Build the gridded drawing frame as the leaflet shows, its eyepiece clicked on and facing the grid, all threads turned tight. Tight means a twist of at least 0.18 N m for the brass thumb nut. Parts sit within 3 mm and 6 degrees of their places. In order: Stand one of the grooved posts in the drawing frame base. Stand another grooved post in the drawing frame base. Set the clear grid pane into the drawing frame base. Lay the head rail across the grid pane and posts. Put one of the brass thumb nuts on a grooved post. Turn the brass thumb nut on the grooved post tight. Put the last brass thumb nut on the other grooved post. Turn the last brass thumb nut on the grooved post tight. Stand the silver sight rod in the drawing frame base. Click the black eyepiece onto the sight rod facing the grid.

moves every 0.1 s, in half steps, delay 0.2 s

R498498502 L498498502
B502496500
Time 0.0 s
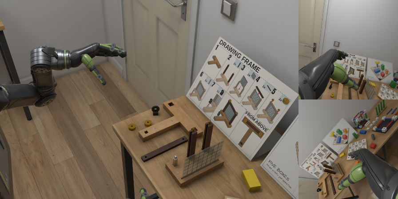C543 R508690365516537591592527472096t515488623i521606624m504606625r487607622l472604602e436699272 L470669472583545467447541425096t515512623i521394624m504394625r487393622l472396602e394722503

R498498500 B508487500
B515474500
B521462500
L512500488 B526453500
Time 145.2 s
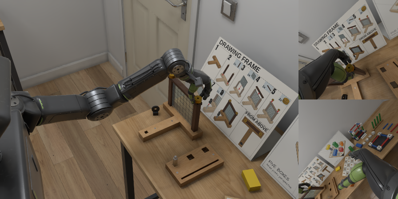C543 R542676335516537591592527472096t515488623i521606624m504606625r487607622l472604602e469685243 L542714484500600499422499437032t516476624i524430625m506429626r490459559l478459553e454698461

L498496500500394500500i500504500m500505500
L496496499502424500500i500501500m500502499
L496496499502464502500t501491498i499503499m500504498r500500498l500499499
L496498501500520502500t501484495i499506498m500508496r500500497l501500497
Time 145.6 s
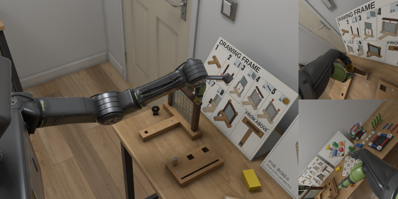C543 R542676335516537591592527472096t515488623i521606624m504606625r487607622l472604602e469685243 L542714484501600500492500400026t515474624i524433625m506433626r490459566l479461559e467689448

L495498503500574500500m500508497l501500497
L495498503500602500500t500491498i500504499m500506498r500500497l501499497
L496498501500608500500t500489497i499505499m500507498r500500497l501500498e444536556
L498498502500610500500t500487496i499506498m500508497l500500498
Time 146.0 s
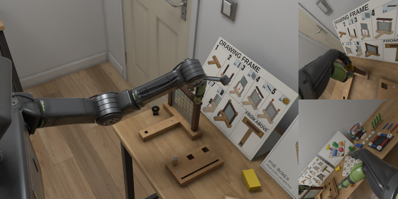C543 R542676335516537591592527472096t515488623i521606624m504606625r487607622l472604602e469685243 L542714484500600500462500408022t516471624i523434625m506433625r490460563l479461556e464693451

L498498502500610500500t500485495i499507498r500500497l500500498
L498498500498610500500l500500498
L498496500498606498500t499487497i499506499m500507498
L500496500498578498500t500495499i500502500m500503499r500500501
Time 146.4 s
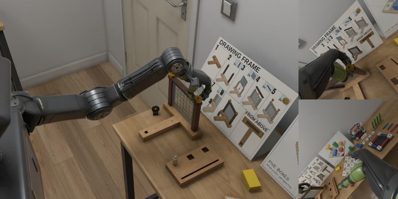C543 R542676335516537591592527472096t515488623i521606624m504606625r487607622l472604602e469685243 L542714484499600500404499473022t517471624i523434625m506434625r490460559l479460553e453697463

L500496500498538498500t500501500i500499500m500499500l500500501
L498498500500478500500t500502500i500497500m500497500
L496498499500424500500t500502500i500496500m500496500
L496498499500398500500m500498500
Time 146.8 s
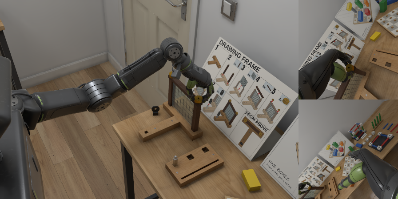C543 R542676336516537591592527472096t515488623i521606624m504606625r487607622l472604602e469685243 L542714485500600499400500506025t517473624i523433625m506433625r491460560l479460553e453693465

L498498500500392498500i500500499
L498498500500392498500t500502500i500501500m500499500r500500502l500500502
L498498500500392500500t498498500i500501501m501503500r500500506l500501506
L498498502500390502500t498497500i500502501m501505500
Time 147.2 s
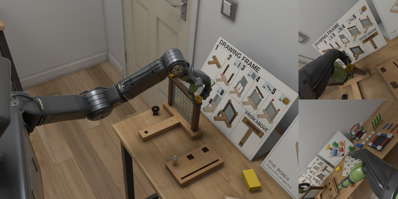C543 R541676335516537591592527472096t515488623i521606624m504606625r487607622l472604602e469685243 L542714484501600499422500437029t517474624i523431624m506430625r491460560l479460554e454698461

L498496500500394502500i500504500
L496496499502422500500t500498500i500501500m500501500
L496496499502462500500t502491498i500503499m499503498r499500498l500499498
L495498503502522502500t502484495i499506498m499508496r500500497l501500497
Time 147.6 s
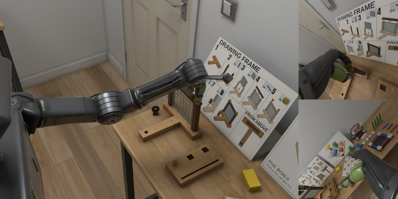C543 R542676335516537591592527472096t515488623i521606624m504606625r487607622l472604602e469685243 L542714484501600499487499401025t514473624i523434625m507432626r491460566l479461560e465691450

L495498503500574502500t502484495i499507498m499509496r500500497l501499497
L495498503500602500500t501484496i499508498m500510497r500500497l501499497
L496498501500608500500r500500497
L498498502500610500500r500500497l500500498e451516551
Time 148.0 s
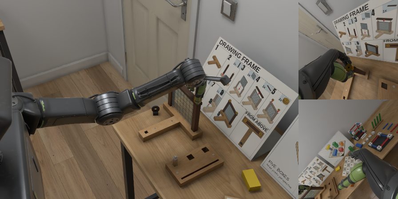C543 R542676335516537591592527472096t515488623i521606624m504606625r487607622l472604602e469685243 L542714484500600500462500407022t517470624i523434625m506432625r490460563l479461557e464693451

L498498502500610500500r500500497l500500498
L498498502500610498500
L498498500498606498500t499484495r500499497l500499498
L498496500498572498500
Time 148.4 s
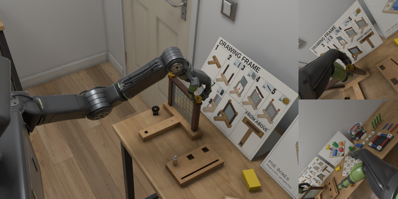C543 R542676335516537591592527472096t515488623i521606624m504606625r487607622l472604602e469685243 L542714484499600500407499463022t516471624i523435625m506433625r490460559l479460554e454698461

L500496502498530498500
Lt499486495i499506498m500508497r499499499l500499499
Lt498490497i500504499m500506498
Lt499491497
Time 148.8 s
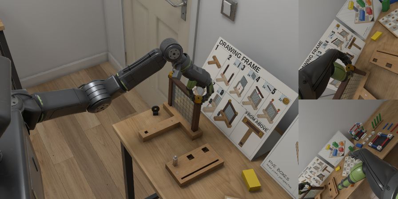C543 R542676336516537591592527472096t515488623i521606624m504606625r487607622l472604602e469685243 L542714485500600499400500505022t516471624i523435625m506433625r490459557l478459552e453693465

L498496500500504500500t500496499i500501500m500502499
L498496500502508500500t501500500i500499500m500499500r501501500l500501501
L498498500502474500500t500502500i500497500m500497500
L496498499500426500500t500504500i500496500m500496500
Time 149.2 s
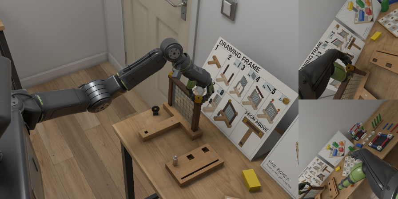C543 R542676335516537591592527472096t515488623i521606624m504606625r487607622l472604602e469685243 L542714485500600500400500507024t516472624i524434625m506432625r490458556l478458551e453693465

L496498499498398500500t500503500
L498498500500392500500t500503500m500499500r500501502l501500501
L498498500500390500500
L498498500500390500500t499497500i500503500m500504500r499500509l501502507
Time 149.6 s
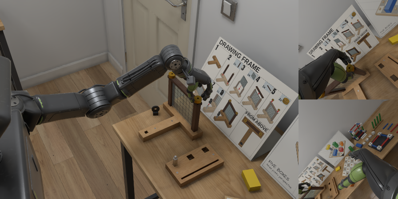C543 R541676335516537591592527472096t515488623i521606624m504606625r487607622l472604602e469685243 L542714485500600499411499454031t516476624i524430625m506428625r491459557l478459552e453697463

L498498500500392500500i500504500m500505500
L498498500502394502500t499496500i500504500m500505500l500501505
L496496499502422502500t500499500i499500500m500501499
L496496499502464500500t501493498i499502499m500504498r500500499l500499499
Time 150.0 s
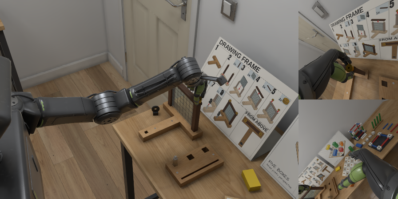C543 R542676335516537591592527472096t515488623i521606624m504606625r487607622l472604602e469685243 L542714484501600499471499404026t515474624i524433625m506432626r490460565l479461559e462694453

L495498503500520500500t501486496i499505498m500507497r500500497l501500497
L495498503500570502500t501484495i499507498m500509497l501500497
L495498503500598500500r500500497l501499497
L496498501500606500500t500486496m499509497r500500497l501500497e444536556
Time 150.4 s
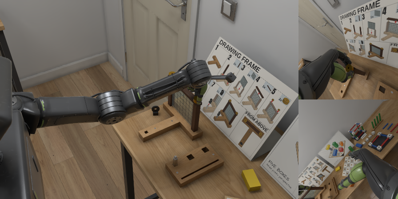C543 R542676335516537591592527472096t515488623i521606624m504606625r487607622l472604602e469685243 L543714484500600500481500402022t516471623i523435624m506432625r490460564l479461558e467689448

L496498501500610500500t499486496l500500498
L498498502500610500500r500500497l500500498
L498498502500610500500
L498498502498608500500t498487497i500505499l500500498
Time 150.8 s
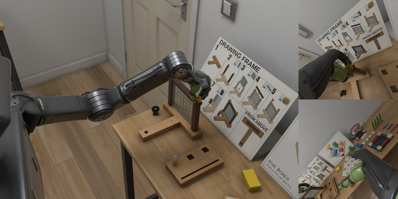C543 R542676335516537591592527472096t515488623i521606624m504606625r487607622l472604602e469685243 L542714484499600500412499452021t517470623i523436624m505433625r490460560l479460554e454698461

L498498502498580498500t499494499i500502500m500504499l501500500
L498498502499542496500t500501500i500499500m500499500r500500501l500500501
L498498500498486498500t500503500i500497500m500497500
L498498500500430500500i500497500
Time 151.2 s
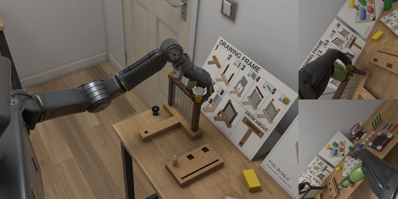C543 R542676335516537591592527472096t515488623i521606624m504606625r487607622l472604602e469685243 L542714485500600500400500507022t517471624i523436625m505433625r490460559l479460553e453693466

L498500500500400502500
L498498500500392500500
L498496500500390498500t500501500i500499500m500499500r500500502l501500501
L498498500500390500500t498499501i500499501m501502500r500500506l501501506
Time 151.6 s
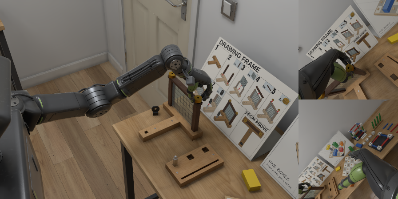C543 R542676335516537591592527472096t515488623i521606624m504606625r487607622l472604602e469685243 L542714485499600500415499447027t517474624i523433625m505430625r490460560l478460554e454698461

L498498500500390500500t498497501i500502501m501504500
L498496500500392500500m501504500
L498496500502420500500i500501500m500501500
L496496499502458502500t501491498i500502499m500504499r500500499l500499498
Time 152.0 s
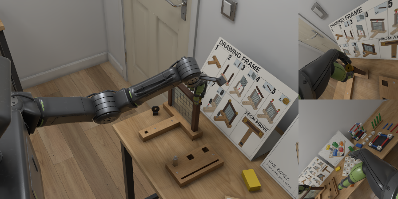C543 R542676335516537591592527472096t515488623i521606624m504606625r487607622l472604602e469685243 L542714485501600499479499402025t515473625i523434626m506432625r490460566l479461560e465691450

L496498501500514502500t502484495i499506498m500507497r500500497l500500497
L496498501500566500500t502487496i499505498l501500497
L493498503500596500500i500506499m500508498r500500497l501499497
L495498503500606500500t500488497m500509498r500500497l501499497
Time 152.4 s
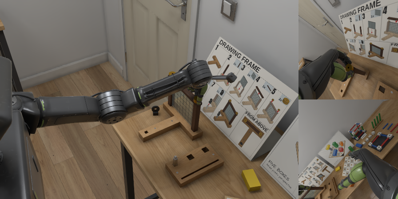C543 R542676335516537591592527472096t515488623i521606624m504606625r487607622l472604602e469685243 L543714484500600500482500402022t516470624i523434625m506432625r490460564l479461557e467689448

L498498502500608500500t499485496i499507499m499509497r500500497e451520553
L498498500500610500500t499483495i499507498m499510496r500500497l500500498
L498498502500610500500t499484495i499506498m500509496r500499497l500500498
L498498502498608498500t499487496i499504498m500507497l500500498
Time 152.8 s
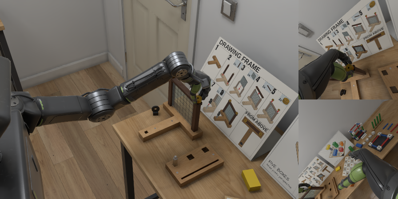C543 R542676335516537591592527472096t515488623i521606624m504606625r487607622l472604602e469685243 L542714484499600500419499442021t517470624i524436625m506433625r490460560l479460554e456698459

L498496502498580498500t498489497i499503499m500506498r500499498l500499498
L500496502498538498500
Lt498487496i499505499m500508497r499499499
L498496498t499489497i500504499m500507497l500499499
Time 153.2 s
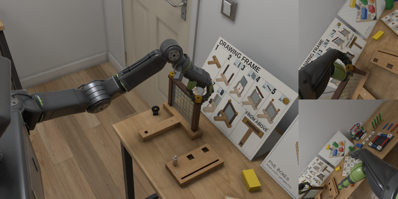C543 R542676336516537591592527472096t515488623i521606624m504606625r487607622l472604602e469685243 L542714485499600500400499503021t516470624i523435625m506432625r490459557l479459552e453694465

Lt499490497
L498496500500504500500t500495499i500502500m500503499
L498496500500510500500t501500500i499499500m500500501r501500500l500501501
L498496500500482500500t500502500i499497500m500498500
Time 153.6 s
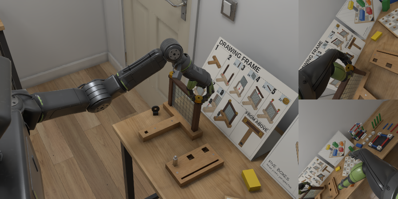C543 R542676335516537591592527472096t515488623i521606624m504606625r487607622l472604602e469685243 L542714484500600500400500505022t516471624i524436625m506432625r490458557l478458551e453693466

L498496500500434500500t500504500i500495500m500496500
L498498500500402500500m500496499
L498498500500392500500t500504500m500498500r500501502l501500501
L498498500500390500500m500501500
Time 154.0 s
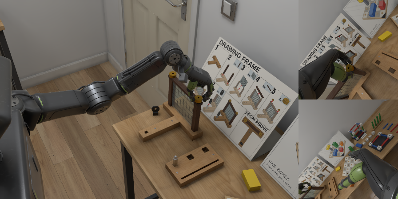C543 R542676336516537591592527472096t515488623i521606624m504606625r487607622l472604602e469685243 L542714484499600500403499477029t516474624i523431625m505429626r491458557l478459552e453695465

L498498500500390500500t499499500i500501500m501501500r499501506l500501504
L498498502500392500500t499495500i500504500m501505500r499501508l500502507
L498498502500392500500i500504500m501505500
L496496499502416500500i500504500m500505500
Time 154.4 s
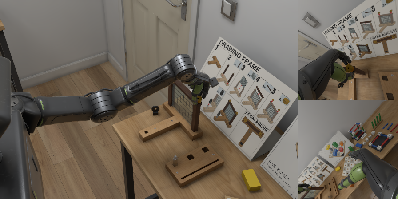C543 R542676335516537591592527472096t515488623i521606624m504606625r487607622l472604602e469685243 L542714484500600499449499414031t516476624i524431625m506429625r490460561l478460555e458696457

L496496499502454502500t500496499i500501500m500502499
L496498501500508502500t501489497i499503499m499505498r500499498l501499498
L496498501500562500500t501488496i499504498m499506497r500500497
L493500503500594500500t500495498i500501499m500504498r500500497l501499497
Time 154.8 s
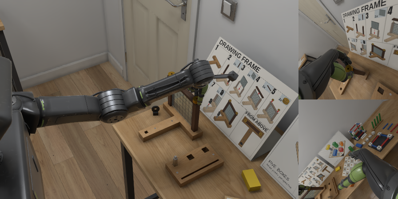C543 R542676335516537591592527472096t515488623i521606624m504606625r487607622l472604602e469685243 L543714484500600499491499400022t515471624i523435625m506432626r490460566l479461559e467688448

L495500503500606500500t499495499i500501500m500506498r500500497
L495498503500608500500t497493498i500501500m500507498r500500497l500500498e449522555
L497498504500610500500t497490498i500503500r500500497l500500498
L497498504500610500500t497489497m500508497r500500497l500500498
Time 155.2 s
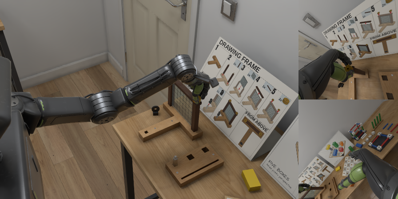C543 R541676335516537591592527472096t515488623i521606624m504606625r487607622l472604602e469685243 L543714484500600499433499425019t518469623i523437624m506432625r490460562l479460556e459697456

L497498504500610498500t497487496i500503499m500509497r500499497l500499498
L497498504498588498500t498494498i500501499m500505498r500500499l500500499
L497498504498550498500t500501500i500499500m500501500r500500502l500500501
L498498502500498498500t500503500i500497500m500498500
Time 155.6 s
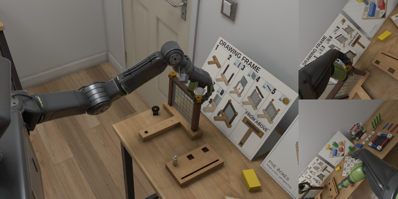C543 R542676335516537591592527472096t515488623i521606624m504606625r487607622l472604602e469685243 L542714484499600500400499495017t518468623i523440624m506432625r490459559l478460553e453695464

L496498501500440500500t500505500i500495501m500496500
L496500501500404500500
L498498500500392498500
L498496500498392498500i500499500m500501500
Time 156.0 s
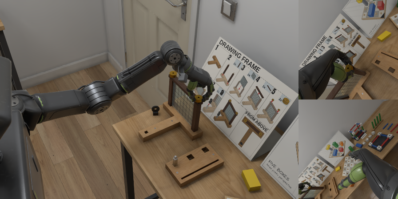C543 R542676335516537591592527472096t515488623i521606624m504606625r487607622l472604602e469685243 L542714484499600500402499478025t518472623i523435624m506429625r490460561l478460554e453695465

L498498500498392500500
L500498500500392500500t497498501i500501501m500505500r500500505l501501505
L500496500500390502500
L498496500502412502500m500505500
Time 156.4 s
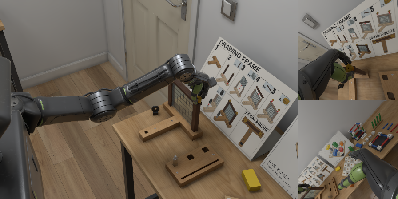C543 R542676335516537591592527472096t515488623i521606624m504606625r487607622l472604602e469685243 L542714484501600499456499410026t517473624i523434625m506430625r490460562l479460556e461695454

L496496497502450502500t500498499m500502499
L494498499500502500500t501491497i500504498m500504498r500500498l500500498
L496498501500558500500t502484495i499507498m500507497r500500497
L495498503500592500500t501485496i499506498m500509497r500500497l501500497
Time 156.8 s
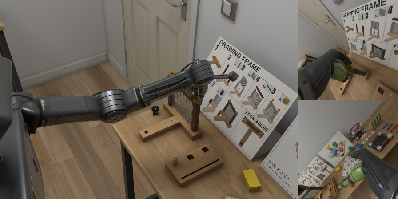C543 R542676335516537591592527472096t515488623i521606624m504606625r487607622l472604602e469685243 L543714484500600499492500400023t515472624i523436625m506432625r490460565l479461559e467688448

L495498503500606500500t500485496i499506498m500510497r500500497l501499497e443542554
L496498501500608500500t499486496i499507498r500500497
L498498502500610500500r500500497l500500498
L498498502500610500500t498485496r500500497l500500498
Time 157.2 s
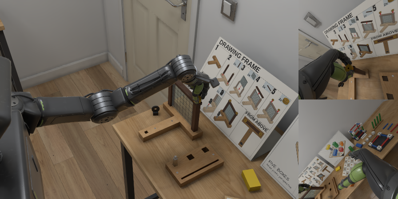C543 R541676335516537591592527472096t515488623i521606624m504606625r487607622l472604602e469685243 L542714484499600500435499424020t517470623i523437624m506433625r490460562l479460555e459696456

L498498502498610500500
L500496502498588498500i499505499r500499497l500499498
L500496502499546496500
Lt498488496i500504499m500508497
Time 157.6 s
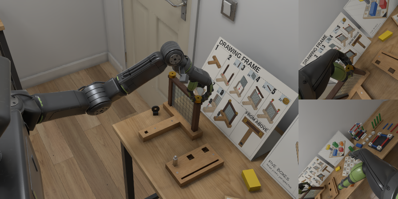C543 R542676335516537591592527472096t515488623i521606624m504606625r487607622l472604602e469685243 L542714484498600500400498493020t517470624i523438624m506433625r490460559l479460553e453695464

Lt497493498i500502499m500506498r499499499l500499499
Lt497494498
L496498499500504500500t499496499i500501500m500503499r500499500
L496500501500508500500t501499500i500500501m500501500r501501500l500501501
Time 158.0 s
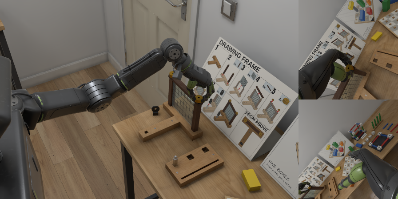C543 R542676335516537591592527472096t515488623i521606624m504606625r487607622l472604602e469685243 L542714484500600500400500504020t516470624i524437625m506432626r490458557l478459551e453693465

L495502503500490500500t501501500i500498500m500498500
L495502503500444500500t500503500i500496500m500496500
L496502501500406500500t500504500i500495500m500496500
L498498500500394500500
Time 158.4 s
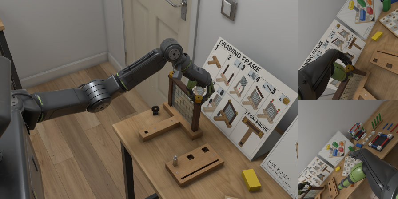C543 R542676335516537591592527472096t515488623i521606624m504606625r487607622l472604602e469685243 L542714485499600500400499498024t517472624i524436625m506430626r491459557l478460552e453693465

L500496500498392500500m500500499
L500496498500392500500t499502500i500498500r499500503l501501502
L498498498500392500500t498496500i500504500m501506499r499501509l501501508
L498496500500392500500t498496500m501504500
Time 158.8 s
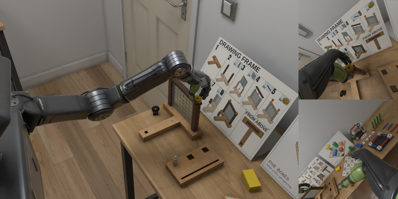C543 R542676335516537591592527472096t515488623i521606624m504606625r487607622l472604602e469685243 L542714485500600499430499428030t517475624i524431625m506428625r491459557l478460552e455698460

L496496499502408500500m500504500
L496496499502446502500t500499500i499501500m500501500l500500501
L496498501500498502500t501492498i499503499m500504499r500499499l500500498
L495498503500554500500t502485496i499506498m500507497r500500497
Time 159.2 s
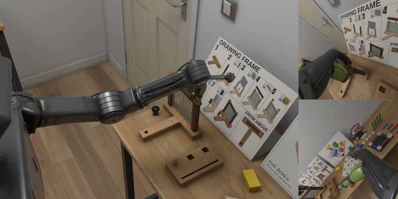C543 R542676335516537591592527472096t515488623i521606624m504606625r487607622l472604602e469685243 L542714484501600500493500400025t515473624i524435625m506431625r490460566l479461560e466690449

L495498503500592500500t502487496l501500497e445554552
L496498501500608500500t500491498i499505499m500506498r500500497
L496498501500610500500t499489497r500500497l501499498
L498498502500610500500t499487496i499506498m499507498l501499498
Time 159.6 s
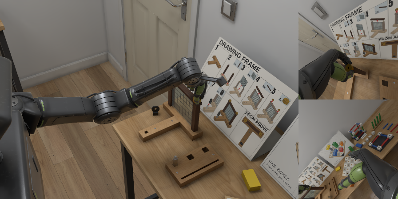C543 R542676335516537591592527473096t515488623i521606624m504606625r487607622l472604602e469685243 L542714484500600499452499413021t517470624i524436625m506432625r490460563l479461557e462695453

L498498502500610500500t499486496r500500497l500500498
L498498502498610498500t499484495i499508497m500509497l500500498
L498496502498592498500t499491498i500504499m500505499r500500499l500500499
L500496502498556498500t500499500i500500501m501500500r500500501l500500501
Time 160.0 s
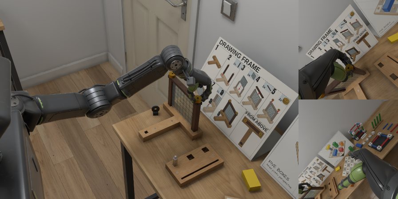C543 R542676335516537591592527472096t515488623i521606624m504606625r487607622l472604602e469685243 L542714484498600500403498474021t517470624i523437625m506433625r490460560l479460554e453697463

L498496502498504498500t500502500i500497500m500498500
L498498500500444498500t500504500i499496500m500496500
L498498500500406500500
L498498500500394500500i500498500
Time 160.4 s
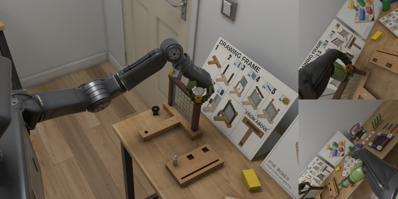C543 R542676336516537591592527472096t515488623i521606624m504606625r487607622l472604602e469685243 L542714485499600499400499498025t517472624i524435625m506431625r490460560l478460555e453693466

L498496500500392500500i500498500m500501500r500500501
L498498500500392500500t499501500i500497500m500501500r500500502l501500502
L498498500500392500500t498497500i501503500m500505500r500500506l501501505
L498498500500390500500
